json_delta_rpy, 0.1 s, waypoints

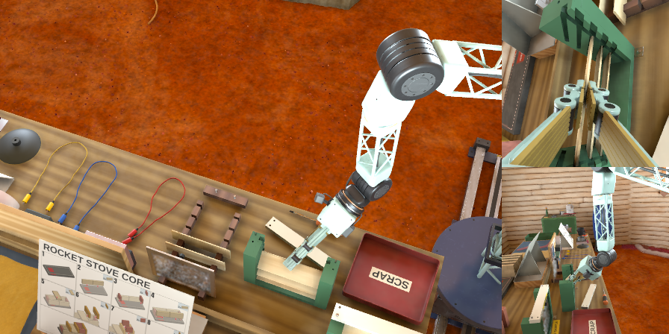R 707 543 129, 44 63 -63, 0 -71 -71, 4. Base. Camera 539 1312 1822, 20 -51 -84, -93 -36 0

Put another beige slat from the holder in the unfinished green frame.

{"arm": {"position": {"x": -0.5, "y": 6.5, "z": -6.5}, "rotation": {"roll": 0.0, "pitch": -0.2, "yaw": -0.1}, "grip": 0.00}, "base": {"forward": 0.0, "left": -0.5, "turn_left": 0.0}}
